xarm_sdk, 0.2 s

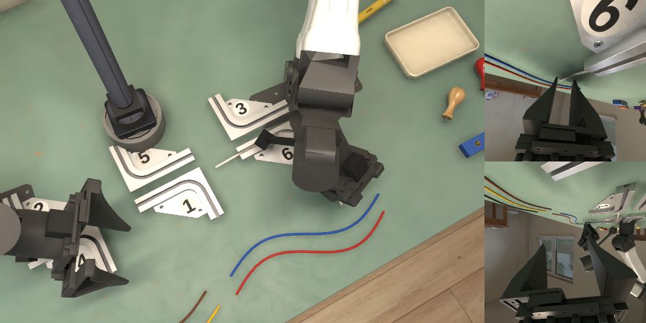R 221 -81 96, 37 79 -49, -93 32 -20, 75. L 244 260 16, 56 27 -79, -45 89 -1, 27. Camera 366 43 763, -29 12 -95, 40 92 0
right.set_servo_cartesian([221.4, -80.9, 95.9, -158.1, 57.9, -90.0])
right.set_gripper_position(850)
left.set_servo_cartesian([244.4, 260.4, 16.4, -179.0, 38.2, -152.5])
left.set_gripper_position(306)

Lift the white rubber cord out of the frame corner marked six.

left.set_servo_cartesian([244.1, 260.6, 13.6, -179.0, 38.2, -152.6])
